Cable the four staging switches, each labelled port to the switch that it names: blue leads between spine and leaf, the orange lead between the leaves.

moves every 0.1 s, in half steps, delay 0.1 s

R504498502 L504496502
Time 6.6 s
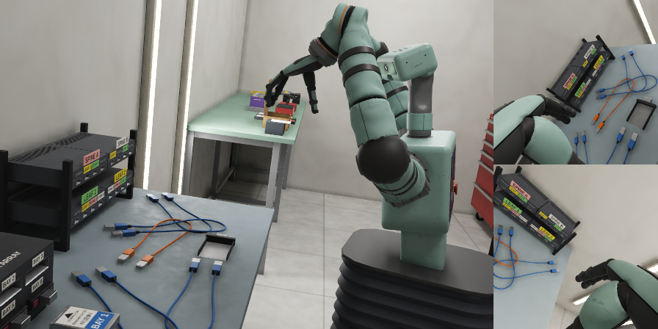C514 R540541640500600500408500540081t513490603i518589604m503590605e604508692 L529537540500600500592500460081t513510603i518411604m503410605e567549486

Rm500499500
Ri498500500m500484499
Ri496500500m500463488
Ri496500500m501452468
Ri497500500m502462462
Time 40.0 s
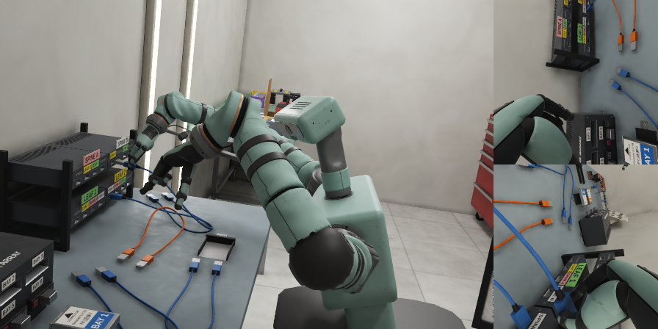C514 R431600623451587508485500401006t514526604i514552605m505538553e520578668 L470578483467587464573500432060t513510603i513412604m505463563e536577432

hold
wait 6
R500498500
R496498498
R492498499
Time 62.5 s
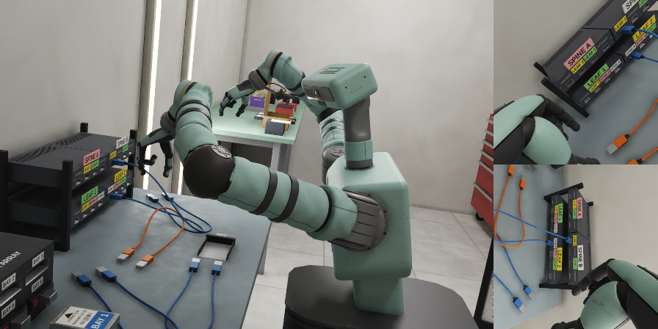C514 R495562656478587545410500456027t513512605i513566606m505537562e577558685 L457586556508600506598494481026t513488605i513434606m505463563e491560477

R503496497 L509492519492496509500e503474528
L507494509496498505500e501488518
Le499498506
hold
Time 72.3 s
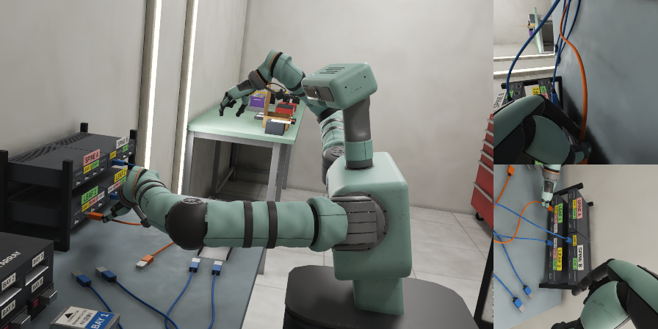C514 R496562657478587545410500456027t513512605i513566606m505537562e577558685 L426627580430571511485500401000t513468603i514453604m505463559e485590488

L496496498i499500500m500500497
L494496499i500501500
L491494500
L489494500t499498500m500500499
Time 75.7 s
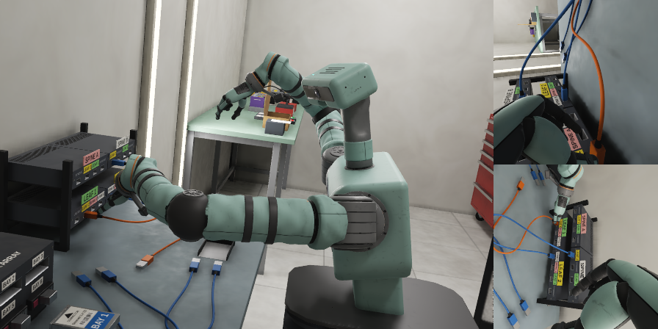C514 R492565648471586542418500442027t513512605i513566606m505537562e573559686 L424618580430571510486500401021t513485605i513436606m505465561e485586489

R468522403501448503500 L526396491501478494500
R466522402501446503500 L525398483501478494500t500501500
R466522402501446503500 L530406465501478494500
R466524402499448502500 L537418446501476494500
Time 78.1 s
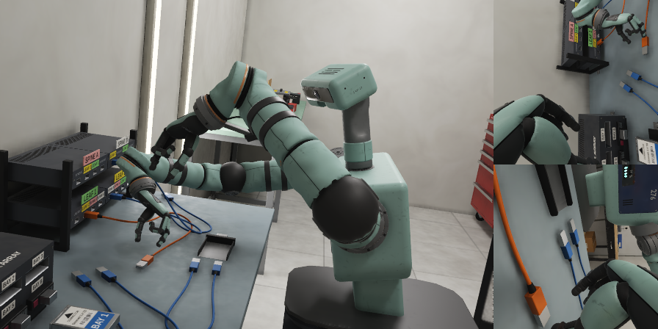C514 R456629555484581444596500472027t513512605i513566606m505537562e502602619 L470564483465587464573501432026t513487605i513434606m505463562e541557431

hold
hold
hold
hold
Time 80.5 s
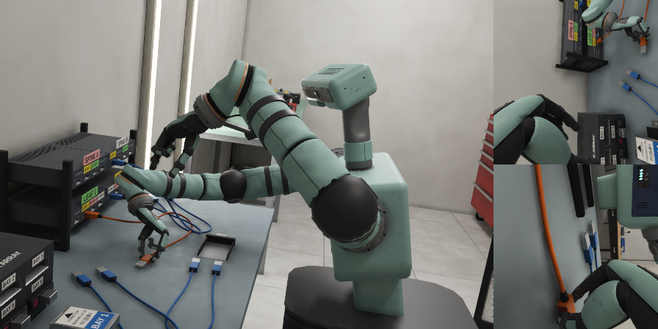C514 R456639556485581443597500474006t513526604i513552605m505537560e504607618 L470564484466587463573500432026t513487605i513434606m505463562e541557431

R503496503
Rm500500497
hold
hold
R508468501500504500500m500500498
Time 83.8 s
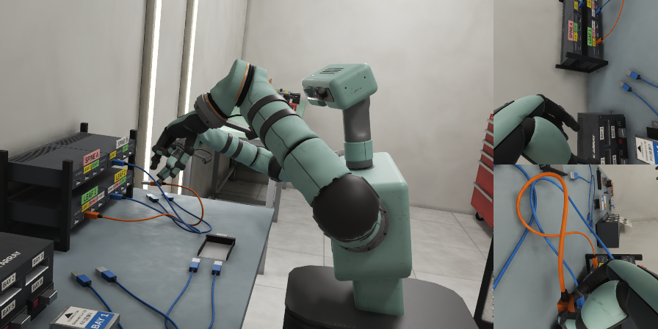C514 R446619645442581508486499401006t514526604i514552605m506537553e539605678 L470564484466587463573500432026t513487605i513434606m505463562e541557431

R460526507
R481512503
hold
R502498501
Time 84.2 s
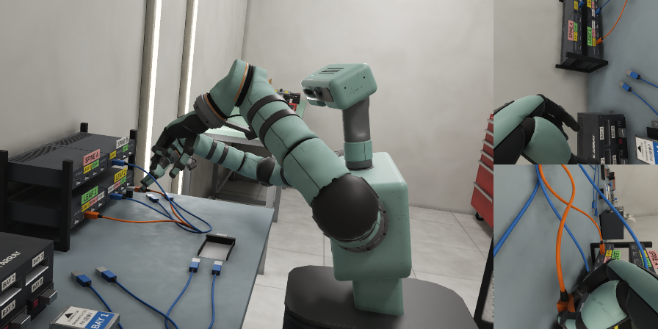C514 R436625647442581509485500401006t514526604i514552605m506537553e532608673 L470564484466587463573500432026t513487605i513434606m505463562e541557431

hold
hold
hold
R496494500
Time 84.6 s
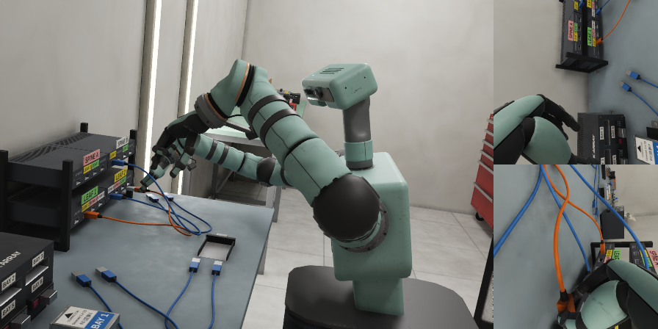C514 R436625647442581509485500401006t514526604i514552605m506537553e532608672 L470564484466587463573500432026t513487605i513434606m505463562e541557431

R489492500
R487494499
R488496502
R488496503
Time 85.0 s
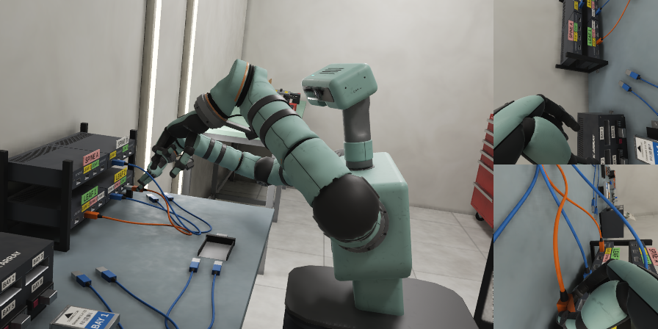C514 R434624647442581509485500401006t514526604i514552605m506537553e530607671 L470564484466587463573500432026t513487605i513434606m505463562e541557431

R485498504
R482500505
R481498505
hold
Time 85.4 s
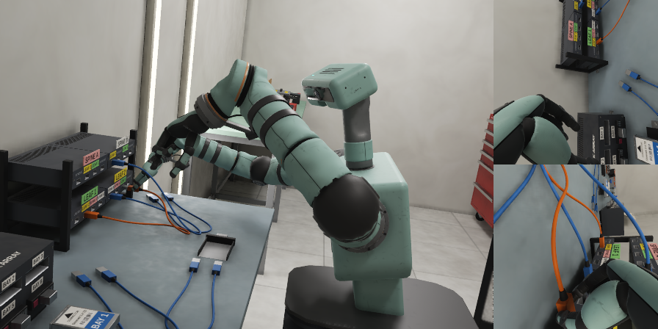C514 R430625648442581509485500401006t515526604i514552605m506537553e527606668 L470564484466587463573500432026t513487605i513434606m505463562e541557431

hold
hold
hold
Rt500508498i500492498
R504498502t500499500i500499500
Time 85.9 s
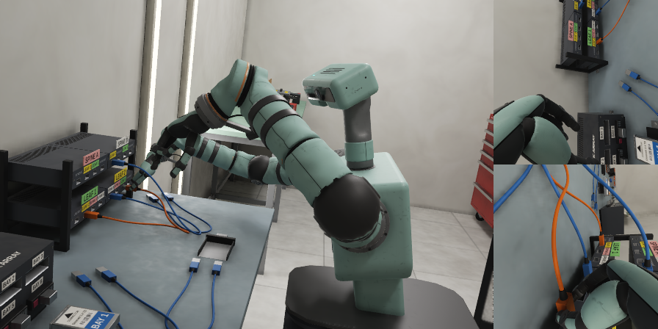C514 R429625648442581509485500401006t515526604i514552605m506537553e525606667 L470564484466587463573500432026t513487605i513434606m505463562e541557431

R511500500i500501500
R516500498t500498500i500501500
R513498499t500498500i500502500
R509496500t500497500i500502500
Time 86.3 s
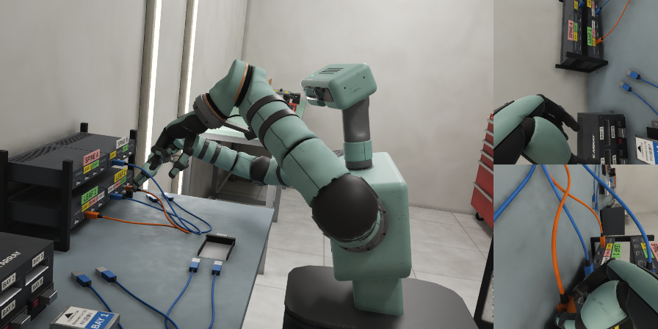C514 R430625648442581509485500401009t514524604i513554606m506537553e527606668 L470564484466587463573500432026t513487605i513434606m505463562e541557431

Ri501504500
hold
Ri500502500
hold
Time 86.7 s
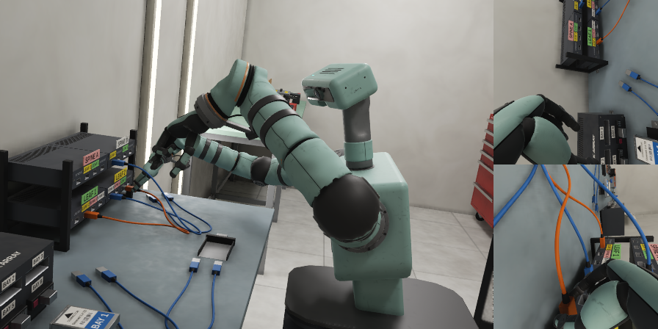C514 R431625648442581509485500401014t514521604i514558606m506537553e528607669 L470564484466587463573500432026t513487605i513434606m505463562e541557431

R502496501
R500496500
hold
hold
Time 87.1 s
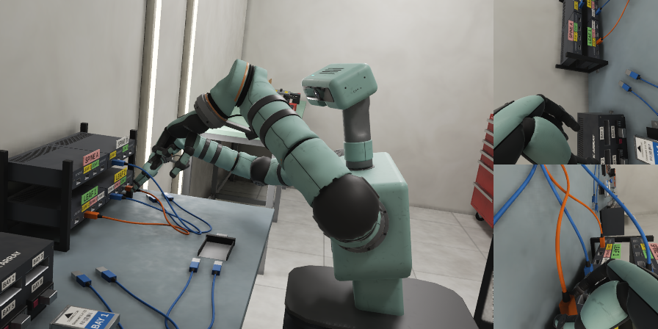C514 R431625648442581509485500401014t514521604i514558606m506537553e527607669 L470564484466587463573500432026t513487605i513434606m505463562e541557431

Rm500500502
Rt500499500m500499505
R504498500t498502500i499497499m500500509
R518500499t498505500i499493499
R535504495
R530504496t500504500i500501500
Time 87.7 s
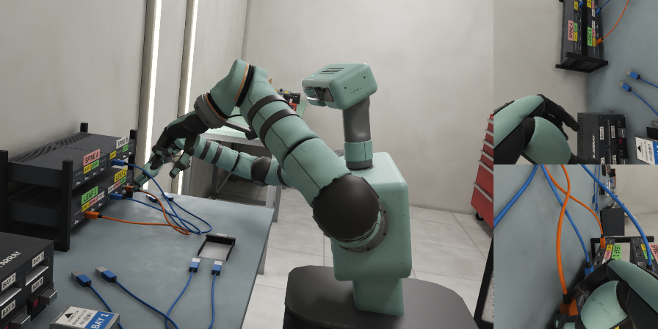C514 R432625648442581509485500401011t513522604i513557605m506536561e529607670 L470564484466587463573500432026t513487605i513434606m505463562e541557431

R512500498t500504500i500503500
Rt500504500
R498498499t500504500
R498496499t500502499i500496499
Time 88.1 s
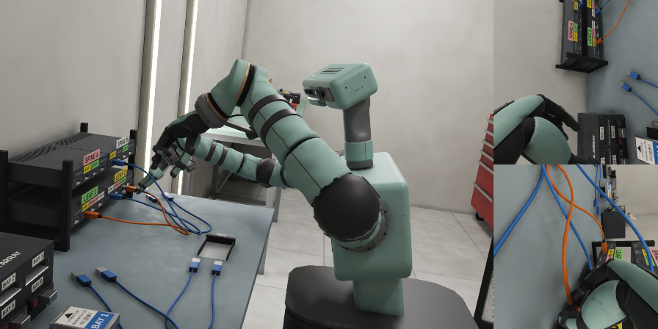C514 R435626647442581509485500401007t513528604i513556605m506537562e532608672 L470564484466587463573500432026t513487605i513434606m505463562e541557431

R499496497t500501500i500499500
R498496499t500501500i500496500
R494496504
R491496505i500496500
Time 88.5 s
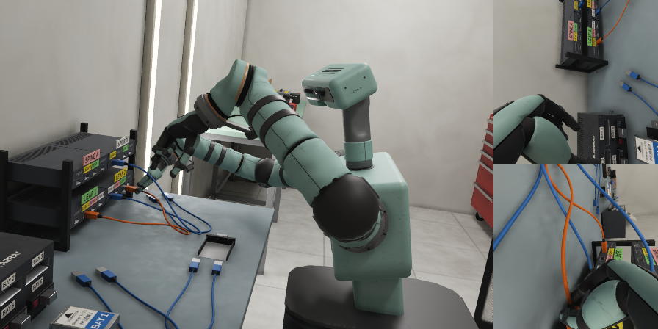C514 R434626647442581509485500401004t513530604i513555605m506537562e531608671 L470564484466587463573500432026t513487605i513434606m505463562e541557431

R491496505t500499500i501496500
R491496505i500499500
Rt499504499i500496499m500499499
Rt500508498i500494498m500500497
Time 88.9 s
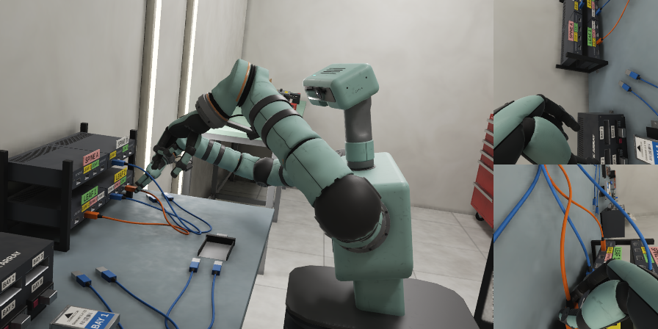C514 R433626647442581509486500401003t514529604i514552606m506537562e529608670 L471564484466587464573500432026t513487605i513434606m505463562e541557431

hold
Rt500506498i500495498m500500498
R498498504t500502499i500498499m500500501
R503498503t500499500i500500501m500500502
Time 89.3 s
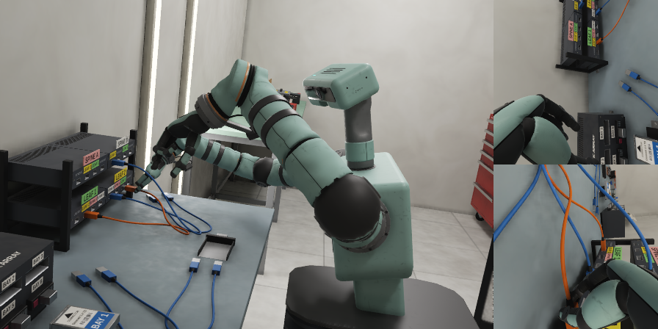C514 R433626647442581509486500401001t514531604i514553605m506537559e529608670 L470564484466587463573500432026t513487605i513434606m505463562e541557431

R504498502t500498500i500501500m500500502
Rt500497500i500501500
Rt500496500i500502499
Rt500494500i500505500
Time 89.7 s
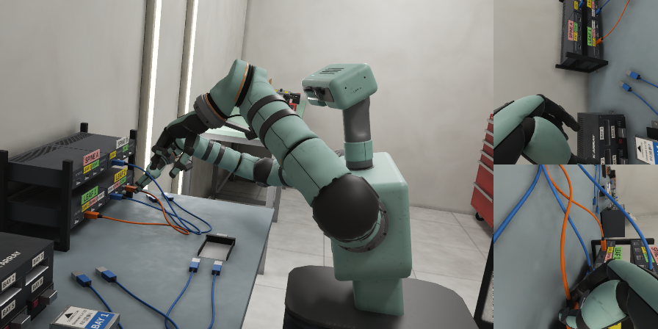C514 R433626648442581509485500401004t514529604i514554605m506537561e530608670 L470564484466587463573500432026t513487605i513434606m505463562e541557431

Rt499491500i499508500
Ri499509500m500500501
Ri499505500
R497494501i499500500
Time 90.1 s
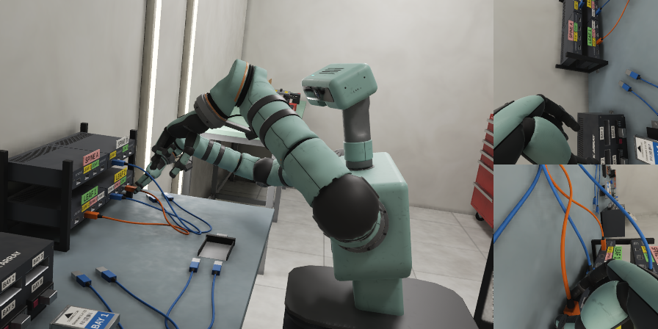C514 R433626648442581509485500401016t513521604i513562605m506537562e530608670 L470564484466587463573500432026t513487605i513434606m505463562e541557431

R491492500i499497500
R492492499
hold
R502496501
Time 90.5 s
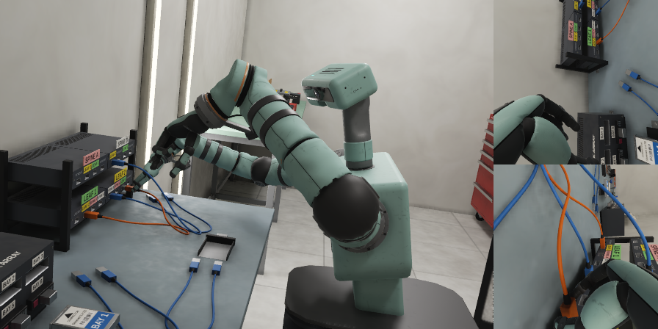C514 R431625648442581509485500401017t513519604i513560605m506537562e528607669 L470564484466587463573500432026t513487605i513434606m505463562e541557431

hold
R504496500i500499500
R516500498t499506500i500494500
R528504495t500511500i501489500
R523504497i501489500
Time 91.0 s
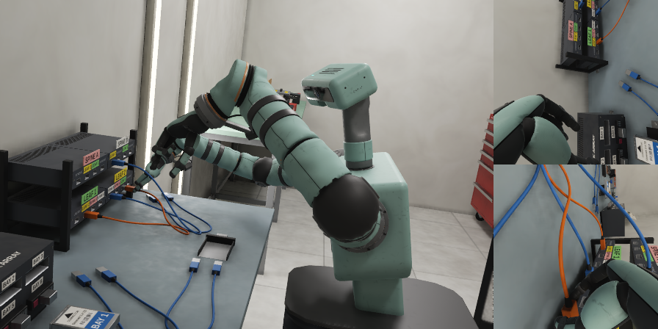C514 R433626647442581509485500401013t513521604i512558605m506537562e529607670 L470564484466587463573500432026t513487605i513434606m505463562e541557431

R509500500t500503499i500496499m500500499
R501498498t500503499i500496498m500500497
R499498497t500502499
R498496499t500505499i501495499m500500497
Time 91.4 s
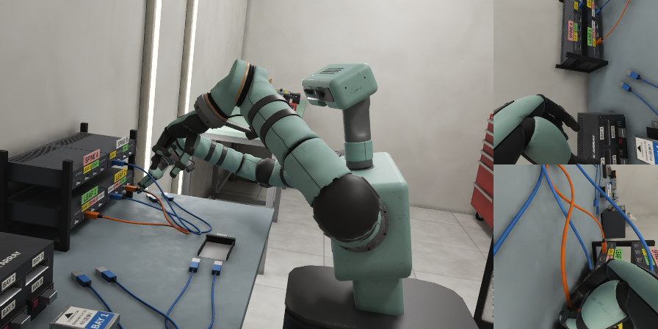C514 R435626647442581509485500401002t513529603i513549604m506537561e531608672 L470564484466587463573500432026t513487605i513434606m505463562e541557431

R498496499m500500497
R497496501t500502500i500498500
R495496502m500500497
R491496505t500502500i500498500
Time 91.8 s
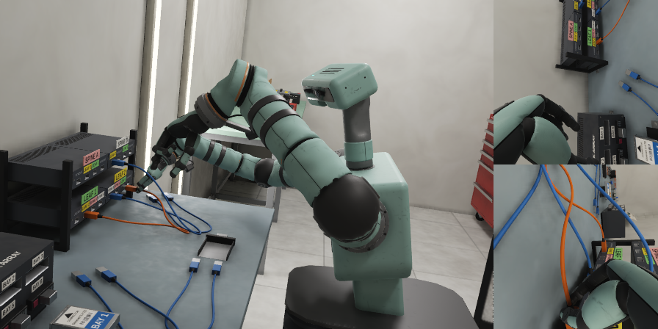C514 R434626647442581509485500401000t513531603i514548604m506537558e530608671 L470564484466587463573500432026t513487605i513434606m505463562e541557431

R489496506t500503499i500497499m500500498
R489498506m500500498
Rt500504499i500497499
hold
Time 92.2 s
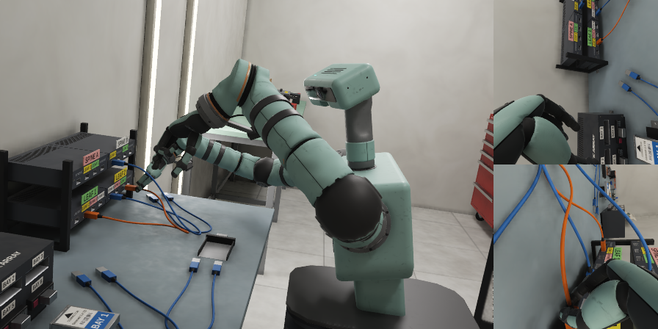C514 R433626647442581509486500401000t514530604i514547604m506537555e529608670 L471564484466587464573500432026t513487605i513434606m505463562e541557431

hold
hold
R491498505
R489500506
R484500506
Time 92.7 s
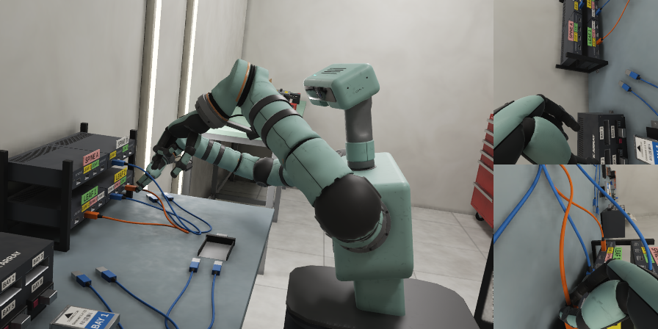C514 R433626647442581509486500401000t514531604i515547604m506537554e529608670 L471564484466587463573500432026t513487605i513434606m505463562e541557431

R482500507
R484498506
R487496505
hold
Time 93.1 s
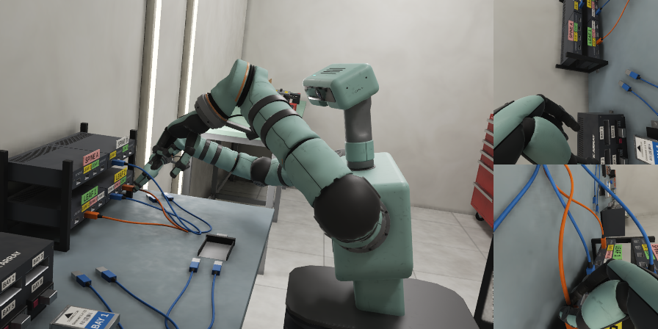C514 R431626648442581508486500401000t514531604i515547604m506537554e527607668 L471564484466587463573500432026t513487605i513434606m505463562e541557431

hold
R492500503
R497500501
R502498501
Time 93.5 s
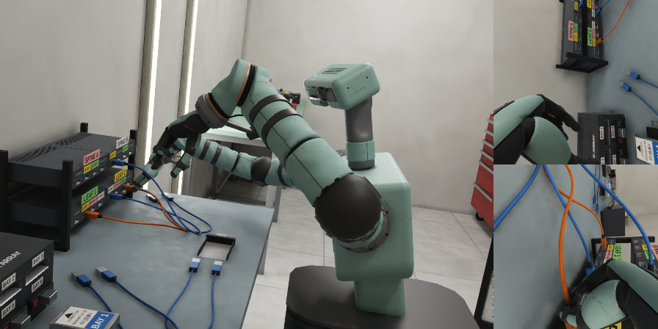C514 R431626648442581509486500401000t514531604i515547604m506537554e527607668 L470564484466587463573500432026t513487605i513434606m505463562e541557431

R504498502
R504498502
hold
Ri500496499
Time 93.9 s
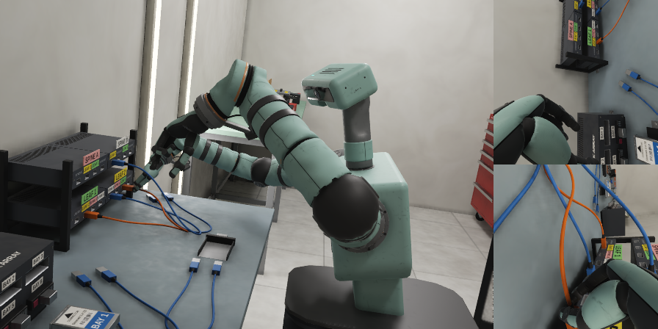C514 R431626648442581509485500401000t514531604i514547604m506537554e528607669 L470564484466587463573500432026t513487605i513434606m505463562e541557431

hold
Rt500503499i500497499
Rt500501500i500499500
R500492500t500499500i500501500
R506470501t500498500i500502500
R514442497499502502500t500498500i500503500
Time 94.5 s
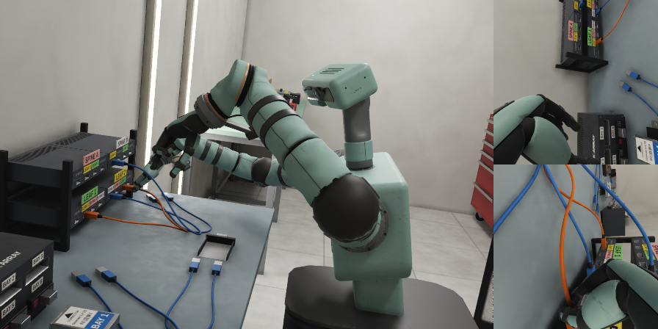C514 R431626648442581509485500401000t513530604i514548605m506537554e528607669 L470564484466587463573500432026t513487605i513434606m505463562e541557431

R521420496501514503500t500496500i500503500
R524404495500524504500t500490501i500510501m500501503
R525398498500528504500t500485501i499515501m500500504
R524400506502530505500t499487500m500500505
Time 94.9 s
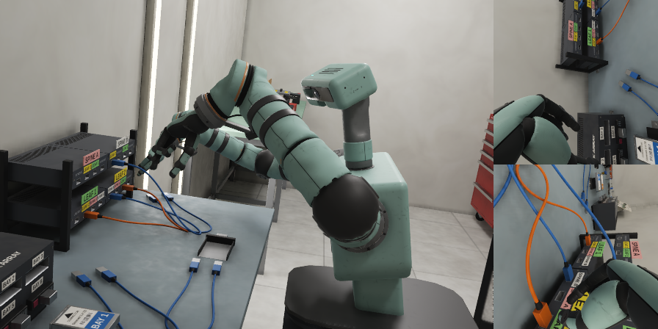C514 R435610648441580515475500403006t513526604i514552605m506537555e531600674 L470564484466587463573500432026t513487605i513434606m505463562e541557431

R525412528502532505500t499491500i499509500m499500505
R526430551502532505500m499499504
R523464573502530505500t500498500
R518502584502530505500
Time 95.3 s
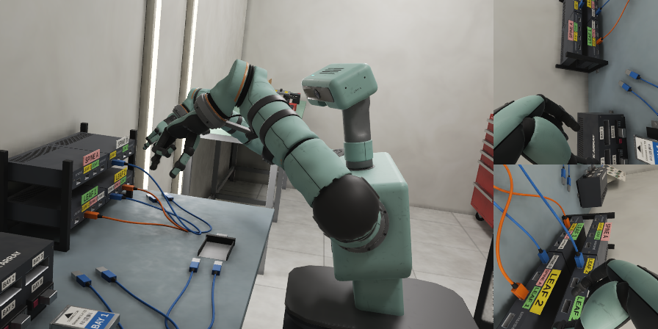C514 R440591654444577530453500412025t512514604i513565605m505537561e536590678 L470564484466587463573500432026t513487605i513434606m505463562e541557431

R512544568502530505500
R508576547505532504500
R505592524505532504500
R502596505505530504500
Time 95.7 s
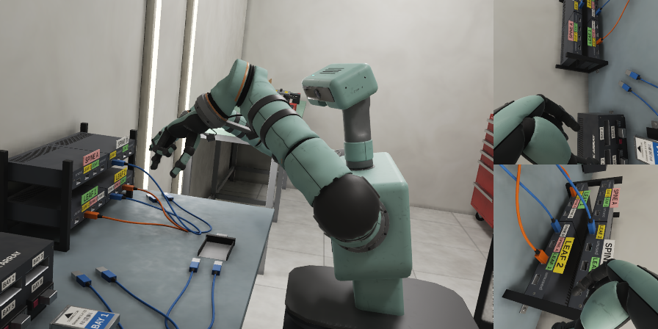C514 R443600669450574545433500426026t513513604i513566605m505536562e544593683 L470564484466587463573500432026t513487605i513434606m505463562e541557431

R502596496505530504500
R502592496505528504500e495556487
R501576498504520502500e494552484
R501552498502510501500
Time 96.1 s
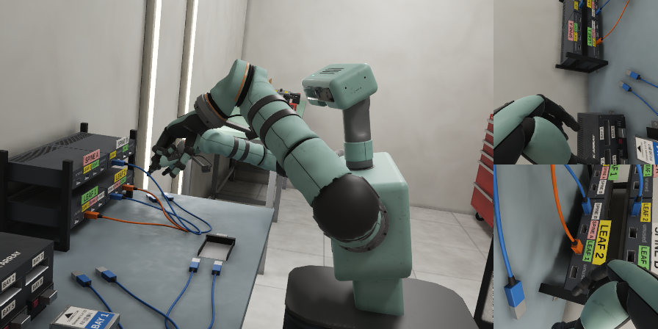C514 R443621670460571557418500443026t513513604i513566605m505536562e547603683 L470564484466587463573500432026t513487605i513434606m505463562e541557431

R503526499
R503506499
hold
hold
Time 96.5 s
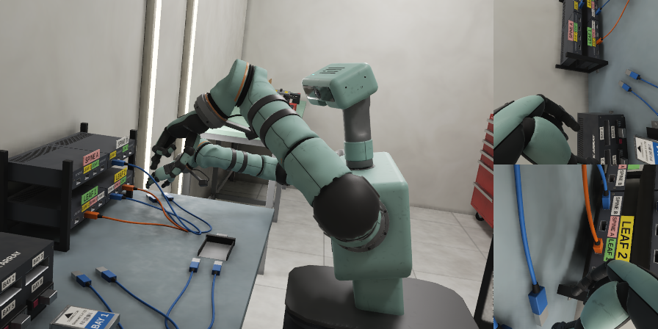C514 R443629670462571560416500446026t513513604i513566605m505536562e547608681 L470564484466587463573500432026t513487605i513434606m505463562e541557431

R502514501t500503500i500497500
R501532503t500505500i500495500
R501538503t500505500i500495500
R502536501t500505500i500495500
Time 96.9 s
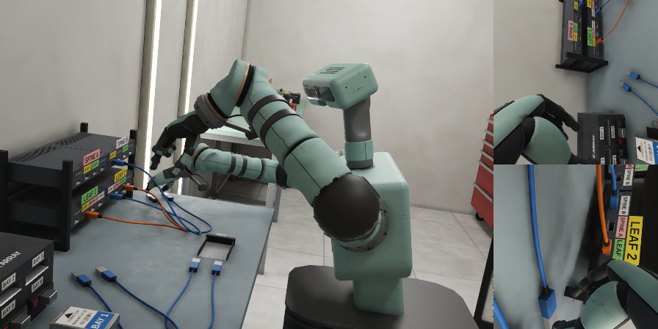C514 R443634671462571560416500446021t513516604i513563605m505536562e547610681 L470564484466587463573500432026t513487605i513434606m505463562e541557431

R503526499t500504500i500495500
R503512499t500504500i500495500
Rt500504500i500495500
Rt500504500i500495500
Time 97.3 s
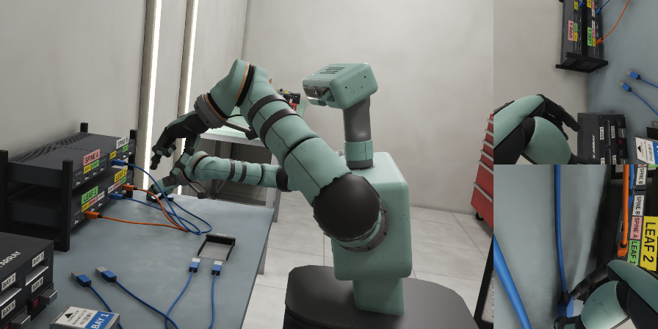C514 R443639671462571560416500446014t513520605i513558605m505536562e548613680 L470564484466587463573500432026t513487605i513434606m505463562e541557431

Rt500504500i500495500
Rt500504500i500494500
Rt500504500i500494500
Rt500501499i500498499
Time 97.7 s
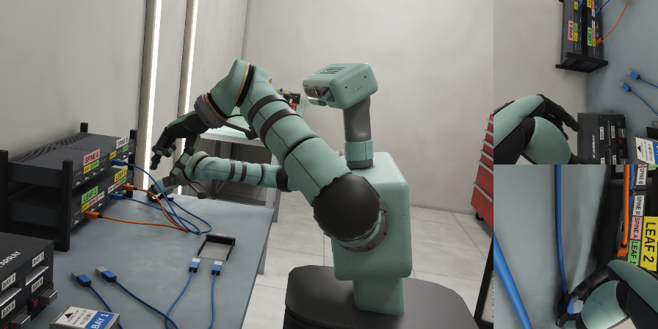C514 R443639671462571560416500446008t513524605i513553606m505536562e548613680 L470564484466587463573500432026t513487605i513434606m505463562e541557431

Rt500507498i501493497
Rt501513496i502487495m501500498
Rt502517494i503485494
Rm500500497
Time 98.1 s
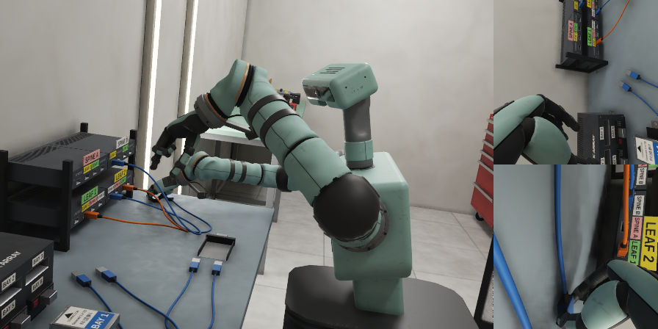C514 R443639671462571560416500446007t513525604i513551605m505536561e548613680 L470564484466587463573500432026t513487605i513434606m505463562e541557431

Rt501516495m500500497
hold
Rm500500497
R502494501
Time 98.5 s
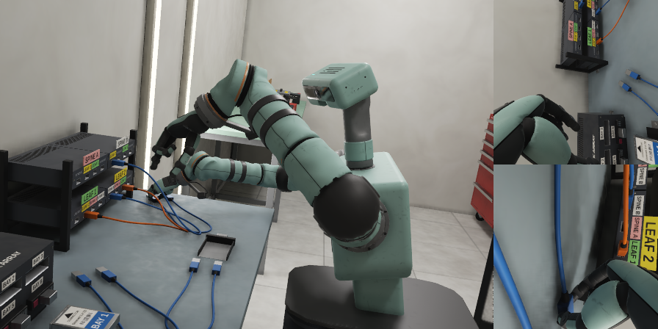C514 R443639671462571560416500446006t513525604i514551605m505536558e548613680 L470564484466587463573500432026t513487605i513434606m505463562e541557431

R502470501500496500500
R504440500500492500500t502515495m500500497
R504416500500484500500
R504402502500478500500
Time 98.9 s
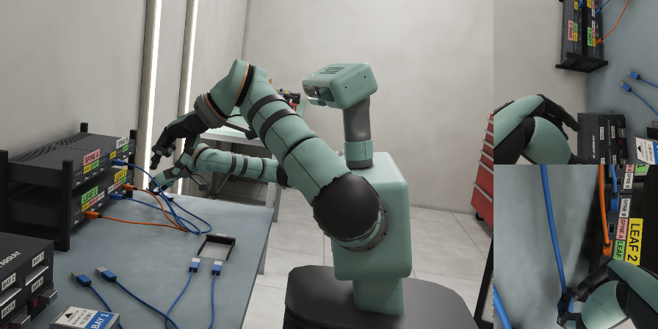C514 R443631671459571558418500442006t513525604i514551605m505536555e548609681 L470564484466587463573500432026t513487605i513434606m505463562e541557431

R504396502500476500500
R503394499500476500500m500501499
R502394494500476500500
R503398488500476500500
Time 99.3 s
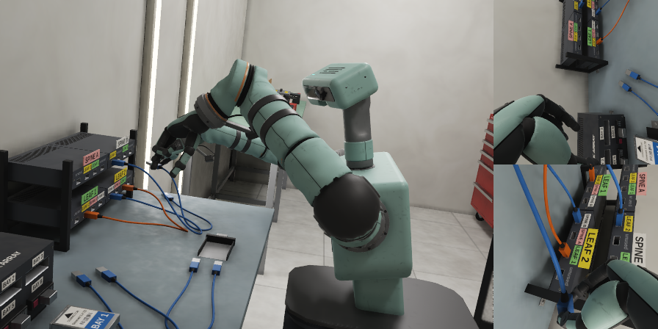C514 R443608670449571550430500428006t513525604i514551605m505537553e548597684 L470564484466587463573500432026t513487605i513434606m505463562e541557431

R506408466500476500500
R508424440500476500500
R506450420500476500500
R506476407500476500500
